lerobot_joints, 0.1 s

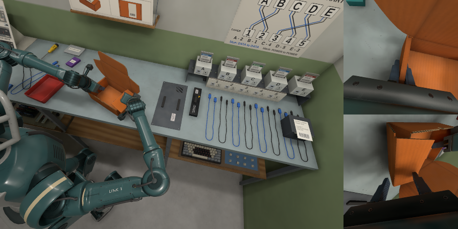R joints 101 47 -95 107 -82 43 -134, 522 -66 84, 39 63 -67, -35 77 53, 60. L joints 111 43 -110 118 -112 72 -98, 500 163 21, 54 4 -84, 4 -100 -2, 9. Torso joints 246. Base. Camera 210 -493 779, 46 25 -86, 59 -81 8
{"right_j1.pos": 101.4, "right_j2.pos": 47.5, "right_j3.pos": -95.1, "right_j4.pos": 106.6, "right_j5.pos": -82.2, "right_j6.pos": 43.1, "right_j7.pos": -134.0, "right_grip.pos": 55, "left_j1.pos": 111.4, "left_j2.pos": 43.2, "left_j3.pos": -110.2, "left_j4.pos": 118.2, "left_j5.pos": -112.0, "left_j6.pos": 72.2, "left_j7.pos": -98.5, "left_grip.pos": 9, "t1.pos": 246.3, "forward.pos": 0.0, "left.pos": 0.0, "turn_left.pos": 0.0}

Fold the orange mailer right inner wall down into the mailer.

{"right_j1.pos": 101.7, "right_j2.pos": 44.2, "right_j3.pos": -96.7, "right_j4.pos": 106.2, "right_j5.pos": -84.6, "right_j6.pos": 41.2, "right_j7.pos": -130.2, "right_grip.pos": 55, "left_j1.pos": 110.4, "left_j2.pos": 42.2, "left_j3.pos": -111.5, "left_j4.pos": 118.1, "left_j5.pos": -114.3, "left_j6.pos": 72.7, "left_j7.pos": -97.0, "left_grip.pos": 7, "t1.pos": 247.5, "forward.pos": 0.0, "left.pos": 0.0, "turn_left.pos": 0.0}
